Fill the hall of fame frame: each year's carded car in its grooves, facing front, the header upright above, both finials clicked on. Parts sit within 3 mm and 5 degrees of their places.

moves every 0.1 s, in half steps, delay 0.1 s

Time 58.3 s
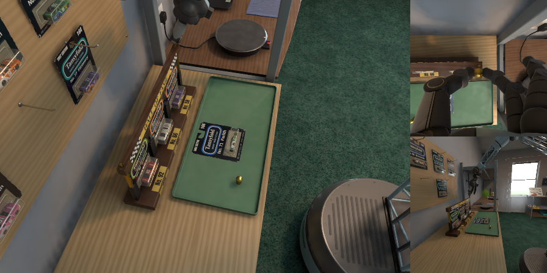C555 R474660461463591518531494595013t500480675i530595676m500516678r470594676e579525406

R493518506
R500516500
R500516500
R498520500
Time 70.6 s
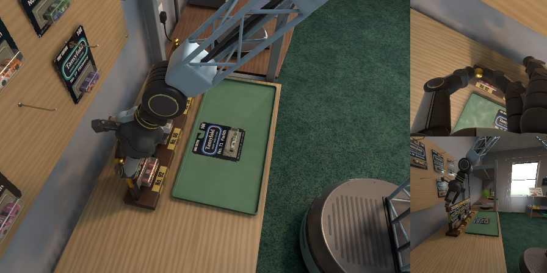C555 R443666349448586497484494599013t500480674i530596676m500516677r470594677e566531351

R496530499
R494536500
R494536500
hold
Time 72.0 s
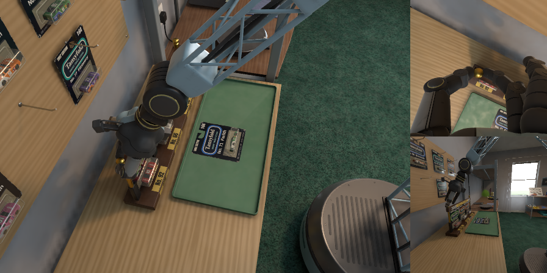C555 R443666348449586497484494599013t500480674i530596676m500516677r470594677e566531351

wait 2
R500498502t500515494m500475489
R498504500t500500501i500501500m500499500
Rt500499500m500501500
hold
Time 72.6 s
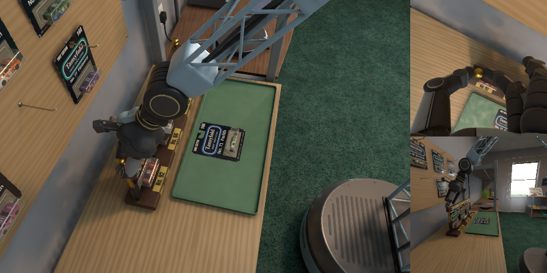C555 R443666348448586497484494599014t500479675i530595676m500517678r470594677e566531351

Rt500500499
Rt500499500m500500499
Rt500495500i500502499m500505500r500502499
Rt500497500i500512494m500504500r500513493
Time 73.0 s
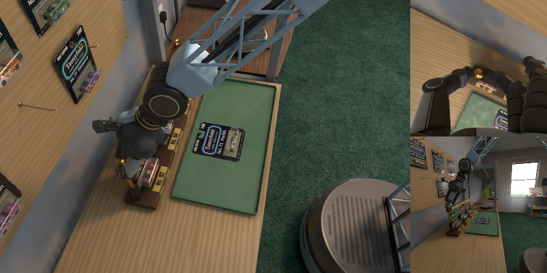C555 R443666348448586497484494599019t500477675i530596676m500519677r470594677e566531351

R511486501t500494500i500514493m500506500r500515492
R527464499t500492501i500516490m500507501r500517490
R548444496t500490501i500514490m500510501r500516489
R568438493t500488501i500513490m500511501r500514490
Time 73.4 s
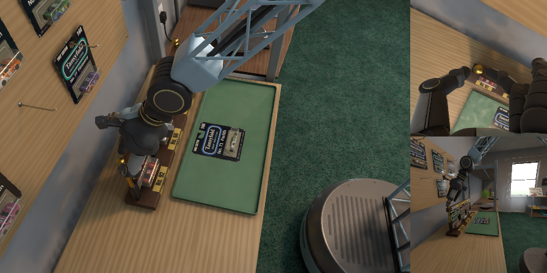C555 R447662348448585497484494599033t500470675i530611668m500526678r470611668e568528351

R579438492t500487500i500510492m500512500r500510492
R580442492t500487500i500507495m500512500
R571452494t500489500i500504497m500511500r500503497
R553466497t500494500
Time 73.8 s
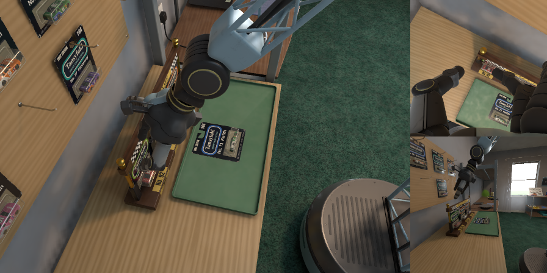C555 R463649347448585497484494599060t500456676i530624658m500540678r470623658e581512351

R529482499
R510494499
hold
hold
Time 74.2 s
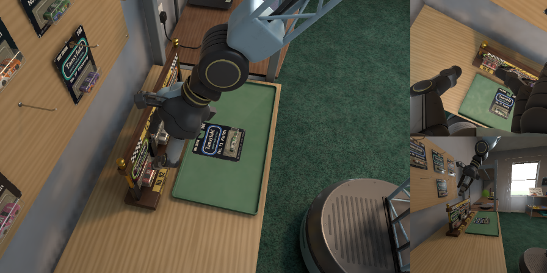C555 R468645346448585497484494599069t500453676i530625657m500545678r470624657e587505350

hold
hold
hold
hold
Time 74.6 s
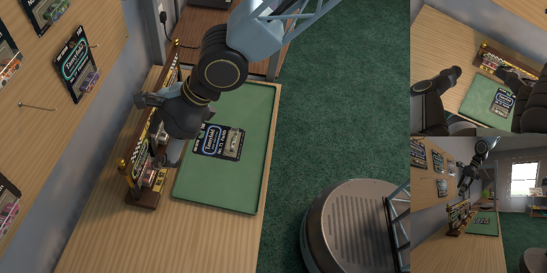C555 R468645346448586497484494599069t500453676i530625657m500545678r470624657e587506350

hold
hold
hold
hold
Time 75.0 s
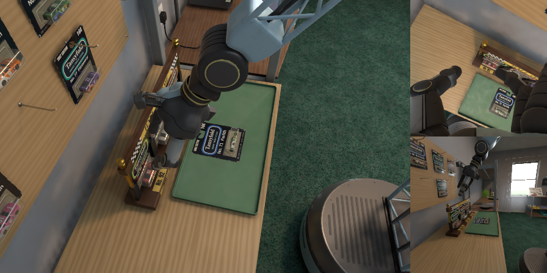C555 R468645346448586497484494599069t500453676i530625657m500545678r470624657e587506350

done
